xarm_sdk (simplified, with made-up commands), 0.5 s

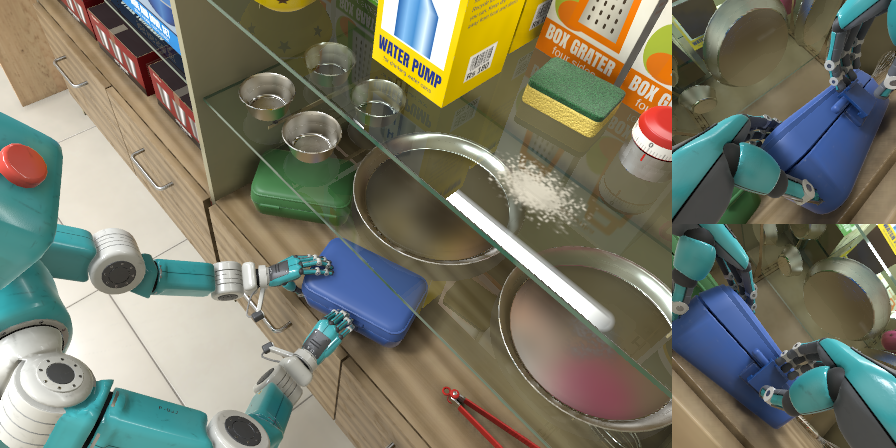R 503 -173 52, 78 15 -61, 60 12 79, 23, tips 10 15 82, 14 48 83, 3 48 83, -8 47 81, -19 49 72. L 526 -85 49, 64 -48 -61, -59 20 -78, 63, tips 10 7 81, 14 -70 81, 2 -72 82, -8 -72 79, -19 -67 68. Camera 178 -503 956, 41 44 -80, 77 -64 4
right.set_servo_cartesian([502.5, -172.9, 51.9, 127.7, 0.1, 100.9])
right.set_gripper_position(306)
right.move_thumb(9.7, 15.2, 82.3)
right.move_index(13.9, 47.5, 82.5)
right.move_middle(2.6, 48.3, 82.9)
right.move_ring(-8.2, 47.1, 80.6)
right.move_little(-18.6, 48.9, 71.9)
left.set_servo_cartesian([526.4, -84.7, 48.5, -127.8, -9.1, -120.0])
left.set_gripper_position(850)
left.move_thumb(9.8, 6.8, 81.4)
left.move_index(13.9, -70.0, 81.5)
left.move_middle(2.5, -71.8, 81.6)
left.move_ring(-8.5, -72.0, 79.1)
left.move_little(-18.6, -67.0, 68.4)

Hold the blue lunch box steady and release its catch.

right.set_servo_cartesian([490.1, -178.0, 39.3, 127.8, 0.0, 100.9])
right.set_gripper_position(225)
right.move_thumb(9.8, 14.9, 82.4)
right.move_index(14.0, 45.9, 82.8)
right.move_middle(2.7, 44.1, 82.4)
right.move_ring(-8.3, 47.1, 80.6)
right.move_little(-18.6, 48.8, 71.9)
left.set_servo_cartesian([524.6, -85.1, 47.6, -127.5, -9.7, -119.8])
left.set_gripper_position(693)
left.move_thumb(10.2, 4.1, 82.2)
left.move_index(14.1, -64.3, 83.1)
left.move_middle(3.0, -59.1, 83.3)
left.move_ring(-7.8, -61.7, 81.4)
left.move_little(-18.6, -66.6, 68.6)
